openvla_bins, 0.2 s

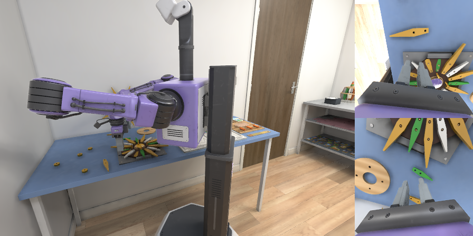R -334 65 1112, 3 96 29, -57 26 -78, 27. L -283 146 837, 3 95 30, -21 -29 93, 21. Base. Camera 455, -2 -96 -29

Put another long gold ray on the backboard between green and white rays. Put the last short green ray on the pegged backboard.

124 130 125 127 101 121 74 124 129 126 127 99 119 57 128 128 128
